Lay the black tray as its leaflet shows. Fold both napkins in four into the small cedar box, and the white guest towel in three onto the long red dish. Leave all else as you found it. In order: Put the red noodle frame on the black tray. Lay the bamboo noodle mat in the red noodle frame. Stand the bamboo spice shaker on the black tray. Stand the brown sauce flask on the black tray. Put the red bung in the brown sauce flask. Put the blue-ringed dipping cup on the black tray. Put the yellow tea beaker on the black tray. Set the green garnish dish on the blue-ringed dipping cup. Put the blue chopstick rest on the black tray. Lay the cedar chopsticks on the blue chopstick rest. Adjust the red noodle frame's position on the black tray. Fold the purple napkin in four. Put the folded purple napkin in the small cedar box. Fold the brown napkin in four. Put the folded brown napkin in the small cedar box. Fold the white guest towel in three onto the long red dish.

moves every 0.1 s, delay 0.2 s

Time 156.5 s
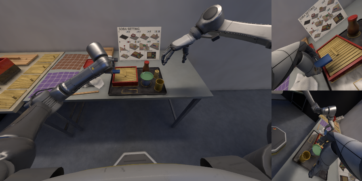C551 R554582367500600500400500495104t509490633i525613635m506613635r489613632e626532301 L455610382500600504500504400024t515473634i525434635m506433635r489433631e392597302 E497550

L523504481t497486497
L522504482500499500500t497486497
L522505482500499500500t497486497
L522506482500499501500t497486496e514506503
L522509482t497486496e514507502
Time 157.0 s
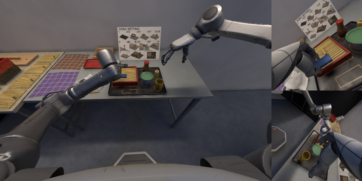C551 R554582367500600500400500495104t509490633i525613635m506613635r489613632e626532301 L468613373500600505502505400024t515473634i525434635m506433635r489433631e399602303 E497550

L520511483t497486496e513510499
L519515484500500500500t497486497e513512497
L518517486501500500500t497486497e512512496
L515520488t497486497r500501500e509512494
L511523491t497486497e506512492
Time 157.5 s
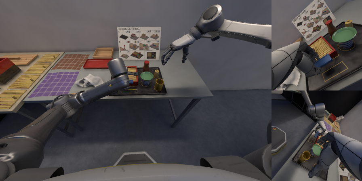C551 R554582367500600500400500495104t509490633i525613635m506613635r489613632e626532301 L480619364499600506503506400024t515473634i525434635m506433635r489433631e407607303 E497550

L506524495t497486497e502511492
L502523498t497486497e499509492
L500518499501500499500t497486496e498507493
L499511499t497486496m500503499
L498505499t497486496
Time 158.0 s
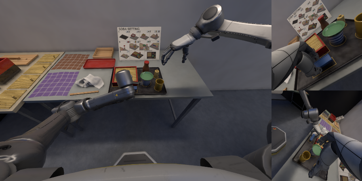C551 R554582367500600500400500495104t509490633i525613635m506613635r489613632e626532301 L486632360499600506503506400024t515473634i525434635m506433635r489433632e410613299 E497550

L499501499t497486497
Lt497486497
Lt497486497
Lt497486497
Lt497486497
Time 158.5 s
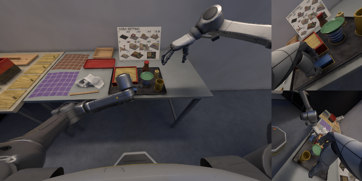C551 R554582367500600500400500495104t509490633i525613635m506613635r489613632e626532301 L486635361500600507503507400024t515473634i525434635m507433635r489433632e409614297 E497550

L498499499t497486497
Lt497486496
Lt497486496
Lt496486496
Lt496486497
Lt496486497
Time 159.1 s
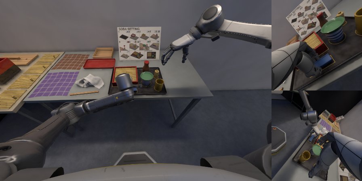C551 R554582367500600500400500495104t509490633i525613635m506613635r489613632e626532301 L485635361500600507503507400024t515473634i525434635m507433635r489433632e409614297 E497550

L499500499499500500500t496486497
L499504500t496486497
L499504500499500500500t496486496
Lt496486496
L500499499t496486496
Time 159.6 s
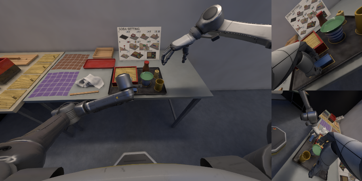C551 R554582367500600500400500495104t509490633i525613635m506613635r489613632e626532301 L485637361500600506503506400024t515473634i525434635m507433635r489433632e409615297 E497550

Lt496486497
L499499499t496486497
Lt496486497
L499500499t496486497
L499501499t496486496
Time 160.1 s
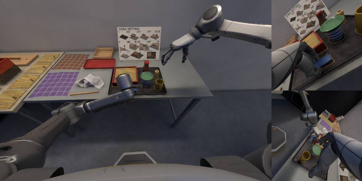C551 R554582367500600500400500495104t509490633i525613635m506613635r489613632e626532301 L485637361500600505503505400024t515473634i525434635m507433635r489433632e409615297 E497550

L499502499t496486496
Lt496486496
L500502499t496486497
Lt496487497
L499499499t496487497
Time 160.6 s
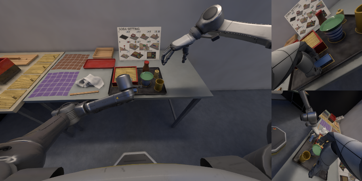C551 R554582368500600500400500495104t509490633i525613635m506613635r489613632e626532302 L485638361500600506503506400024t515473634i525434635m507433635r489433632e409615297 E497550

Lt496487497
Lt496487497
Lt496486497
Lt496486497
Lt496486497
Lt497490498i500505499m500502500
Lt499497500i500502500m500501500r500501500
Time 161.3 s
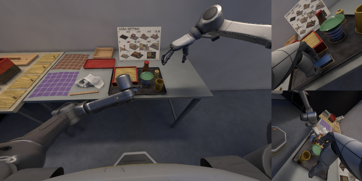C551 R554582368500600500400500495104t509490633i525613635m506613635r489613632e626532302 L485638361500600505503505400024t515473634i525434635m507433635r489433632e409615297 E497550

Lt500501500i499500500m500500499r500499500
Li499500500m500499500
Lt500501500i500499500m500499500r500499500
Lt500501500m500498500r500498500
Lt499503499i500497499m500496499r500496500
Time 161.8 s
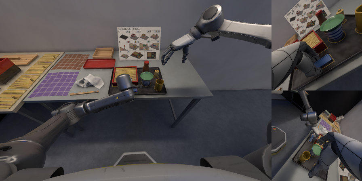C551 R554582368500600500400500495104t509490633i525613635m506613635r489613632e626532302 L485638361500600505503505400026t514475634i524432636m507433635r489432632e409615297 E497550

Lt499506499i500492499m500490499r500492500
Lt499505500i500492500m500488500r500491500
Lt499503500m500489500
Lt499503501
Li500499500m500497501r500500499
